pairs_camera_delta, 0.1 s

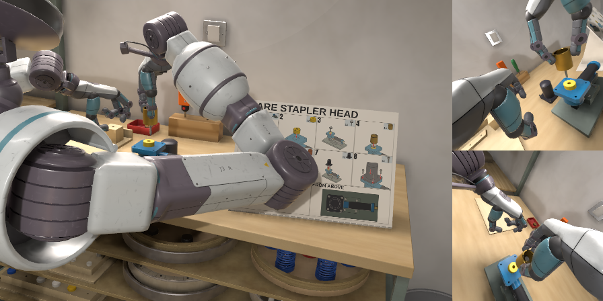R -211 -117 1290, -6 93 36, -29 -36 89, 32, tips 22 31 153, 34 82 156, 9 83 155. L -331 -72 1389, 25 87 43, -69 47 -56, 25, tips 24 -27 133, 25 -89 135, 9 -54 93. Base. Camera 594, 6 -93 -37

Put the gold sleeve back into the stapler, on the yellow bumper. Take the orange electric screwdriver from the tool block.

R: position x=+0 y=+0 z=+0 grip=-15 thumb thumb_x=+1 thumb_y=+20 thumb_z=-5 index index_x=-2 index_y=-10 index_z=-3 middle middle_x=-1 middle_y=-8 middle_z=-3 | L: position x=+0 y=+0 z=+0 grip=+1 thumb thumb_x=+0 thumb_y=+0 thumb_z=+0 index index_x=+0 index_y=+0 index_z=+0 middle middle_x=+0 middle_y=+0 middle_z=+0 | base forward=+0 left=+0 turn_left=+0.0
